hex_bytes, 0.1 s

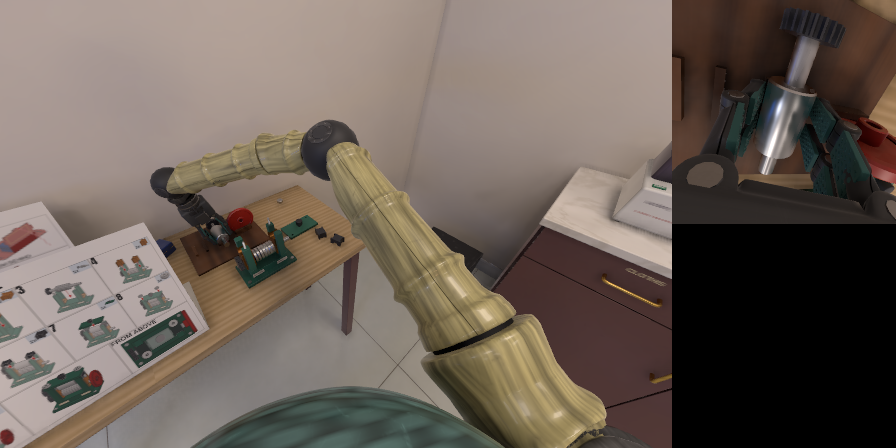R -416 540 586, 19 97 17, 72 -25 64, 48. Camera 1360, 0 65 76, 100 0 0

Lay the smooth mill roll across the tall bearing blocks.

8048097FB800800800B73
